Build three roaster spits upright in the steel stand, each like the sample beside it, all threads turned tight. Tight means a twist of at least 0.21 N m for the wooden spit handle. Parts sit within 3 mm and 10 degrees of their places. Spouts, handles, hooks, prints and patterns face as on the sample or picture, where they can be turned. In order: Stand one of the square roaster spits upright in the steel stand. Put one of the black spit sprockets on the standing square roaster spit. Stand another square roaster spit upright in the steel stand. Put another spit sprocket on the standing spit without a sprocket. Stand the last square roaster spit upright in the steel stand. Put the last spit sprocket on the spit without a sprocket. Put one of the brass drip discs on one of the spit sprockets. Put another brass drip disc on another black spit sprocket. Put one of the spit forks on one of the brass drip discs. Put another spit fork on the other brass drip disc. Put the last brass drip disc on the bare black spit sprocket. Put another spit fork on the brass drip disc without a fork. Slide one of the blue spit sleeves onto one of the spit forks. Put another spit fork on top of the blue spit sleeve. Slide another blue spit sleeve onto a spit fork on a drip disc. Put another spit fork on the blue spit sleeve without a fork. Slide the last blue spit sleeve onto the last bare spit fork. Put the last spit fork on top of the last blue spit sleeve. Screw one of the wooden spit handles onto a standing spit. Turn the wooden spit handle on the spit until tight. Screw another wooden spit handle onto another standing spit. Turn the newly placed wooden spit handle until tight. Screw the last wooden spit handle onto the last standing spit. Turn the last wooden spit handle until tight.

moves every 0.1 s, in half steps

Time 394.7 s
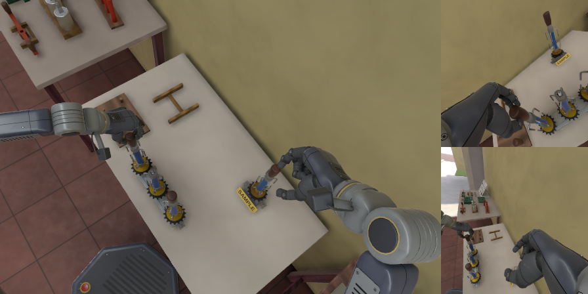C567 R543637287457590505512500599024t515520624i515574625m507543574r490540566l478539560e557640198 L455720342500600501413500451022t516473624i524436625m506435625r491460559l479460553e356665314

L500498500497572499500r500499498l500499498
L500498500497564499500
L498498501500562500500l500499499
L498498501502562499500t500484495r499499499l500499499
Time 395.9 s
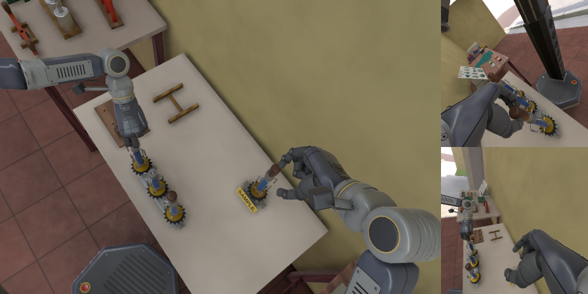C567 R544637288457590505512500599023t515520624i515574625m507543574r490540566l478539560e557640198 L455720342500600499476501597022t515473624i524436626m506435625r490457556l478458551e383648339

L497500499502602499500e602472525
L497498499502600499500i498509497e598468518
L497498499501600502500
L497498499500598500500t500489497i499507498m500505498e576478503
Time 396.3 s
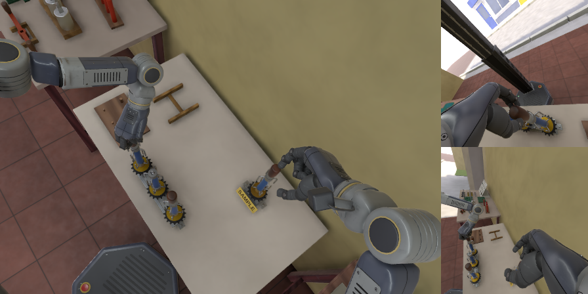C567 R544637287457590505512500599023t515520624i515574625m507543574r490540566l478539560e557640198 L455720342500600500551500586022t515473624i524436626m506435625r490457556l478458551e403642342

L497498499500582500500t500488497
L497498499500560500500t500489497
L497498499500532500500
hold
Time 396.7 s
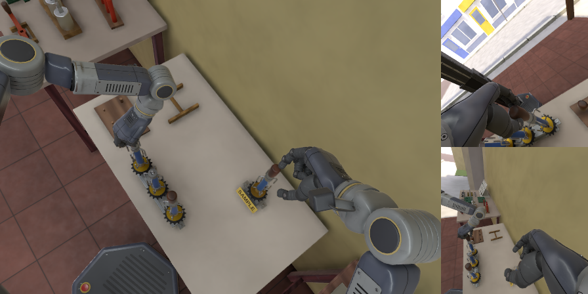C567 R544637287457590505512500599023t515520624i515574625m507543574r490540566l478539560e557640198 L455720342500600499579501562023t515473624i524436626m507435625r490457556l478458551e411639343

hold
hold
L499498496t500491498i499505498m500504498
L499498496500496500500t500497500i500502500m500501500
L499498498500476500500t500501500i500499500m500499500e496502499
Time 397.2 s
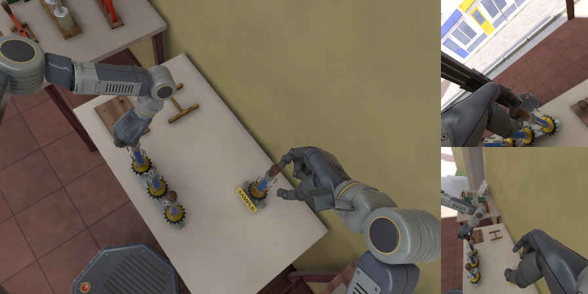C567 R544637287457590505512500599023t515520624i515574625m507543574r490540566l478539560e557640198 L455720342500600500578501563024t515474624i524436626m507435625r490457556l478458551e411640343

L497498499500452500500t500502500i500498500m500498500
L497500499502424499500t500503500i500497500m500497500e458516500
L497500499502402499500t500504500i500496500m500496500
L496500499499394498500t500504500i499493500m500494500r500502504l500502504e419522496
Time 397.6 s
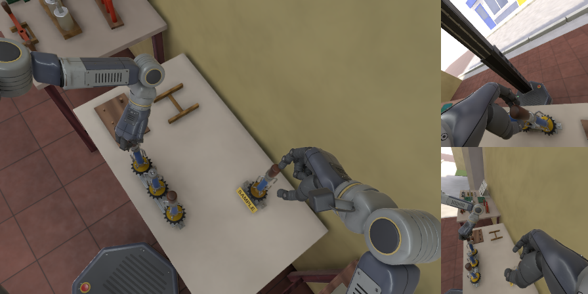C567 R544637287457590505512500599024t515520624i515574625m507543574r490540566l478539560e557640198 L456720342499600500534500594030t514477624i525432626m507431626r490457556l478458551e402643343

L496500499499394498500r500501504l500501503
L496498499500394500500t501501500i499497500r500502507l501502505e402520480
L497498497500392500500r500500504l500500503
L497498499500392500500r500500503l500500503e398516463
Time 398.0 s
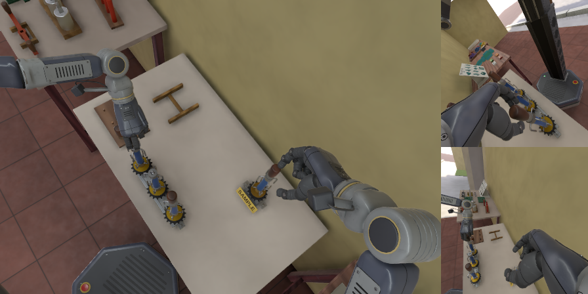C567 R543637288457590505512500599023t515520624i515574625m507543574r490540566l478539560e557640198 L455720342499600500454500589038t515480624i523427626m507427626r490459563l478460556e380647338

L499498498499394498500r500500502l500500502
L499498496501400497500r500500502e418498461
L499500496502406499500l500500501
L497500499500416500500r500501501l501500501
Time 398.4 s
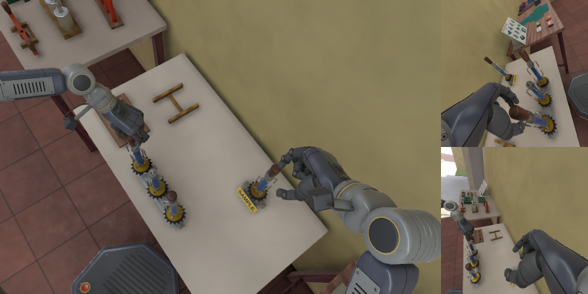C567 R543637287457590505512500599023t515520624i515574625m507543574r490540566l478539560e557640198 L455720342500600501405500532038t515480624i523427626m507427626r490459565l478460558e361647330

L500498500500428500500r500501501
L501498497499436498500e481498487
L501500496499436498500l500501501e481532472
L499500496500434500500
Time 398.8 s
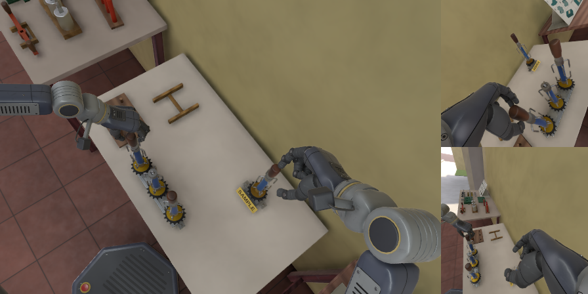C567 R544637288457590505512500599023t515520624i515574625m507543574r490540566l478539560e557640198 L455720342500600500402500481038t515480624i523427626m507427626r490460566l479461559e356647325

L497498499500434500500
L498498501500428500500
L500500500501412502500
L501498502503398501500
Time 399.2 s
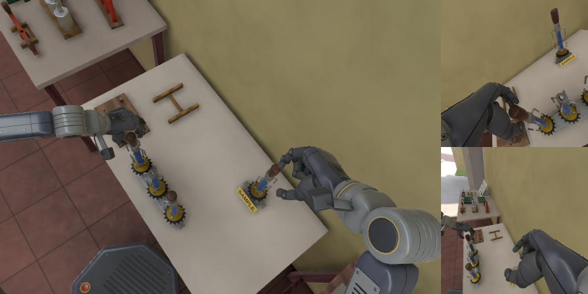C567 R543637287458590505512500599023t515520624i515574625m507543574r490540566l478539560e557640198 L455720342500600499428500431038t515480624i523427626m507427626r490460566l479461560e358669311

L499498504503392501500
L498500501501396502500
L497502497501414502500e594554473
L496504495501438502500
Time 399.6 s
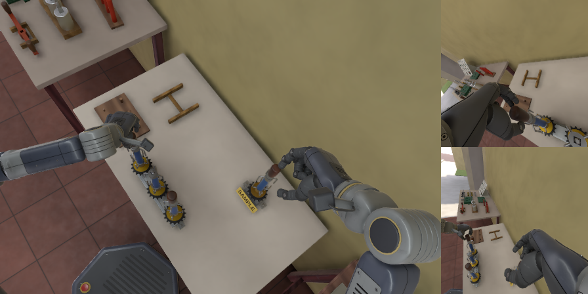C567 R544637287457590505512500599024t515520624i515574625m507543574r490540566l478539560e557640198 L456720342501600500495500400038t515480624i523427626m507427626r490460566l479461560e378688300

L495502497501468502500
L495502497
hold
hold
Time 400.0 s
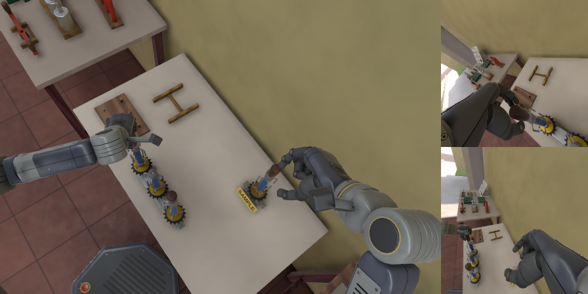C567 R544637287457590505512500599023t515520624i515574625m507543574r490540566l478539560e557640198 L455720342500600501509501400038t515480624i523427626m507427626r490460566l479461560e383690299

hold
Lt500499500i500502500m500501500
Lt500495500i500506500m500506500
Li500506500
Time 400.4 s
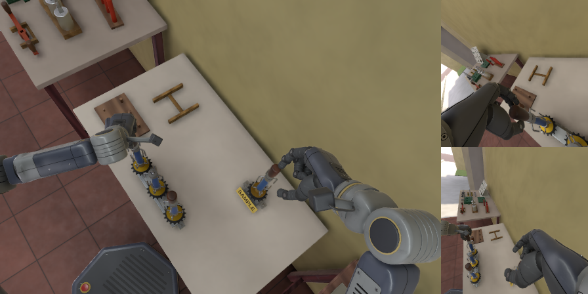C567 R544637287457590505512500599023t515520624i515574625m507543574r490540566l478539560e557640198 L456720342500600501509501400031t515477624i523431626m507430626r490460566l479461560e383690299

Lt500495500i500506500m500506500
Lt500496500i500506500m500506500
Lt500496500i500507500m500506500
Lt500492498i500505498m499504498
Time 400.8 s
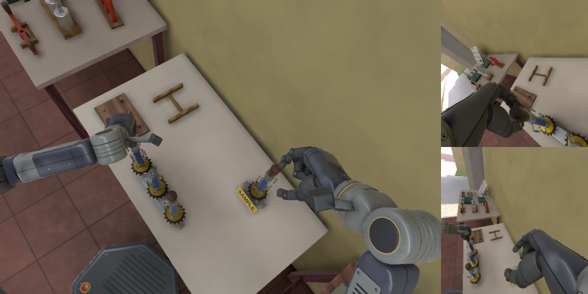C567 R544637287457590505512500599023t515520624i515574625m507543574r490540566l478539560e557640198 L455720342500600501509501400024t515475625i524436626m507435626r490460566l479461560e383689299

Lt502476492i499511496m499510495r500499498l500499498
Lt504463485i497517493m499515492r500500497l501500497
L497498499500514500500t504463483i497519492m499518491r500500497l501499497
L497498499500538500500t504462483i497520492m499519491r500500497l501499497
L498496501500564500500t504463483r500500497e431468520
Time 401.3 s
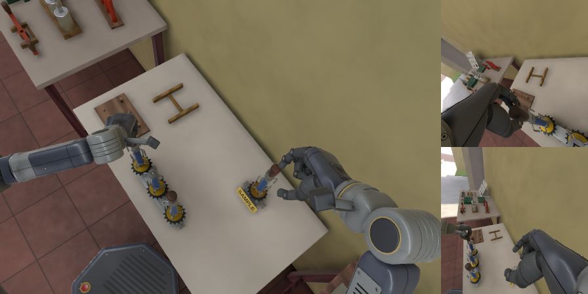C567 R544637287457590505512500599023t515520624i515574625m507543574r490540566l478539560e557640198 L456720342500600500495500400020t515471624i525437625m505436625r490460562l479460556e379688299

L497498499500586500500r500500497l500500498
L496498499499598498500m500519491r500500497l500500498e402420548
L495498497499602498500
L497500499500594500500r500499498l500499498
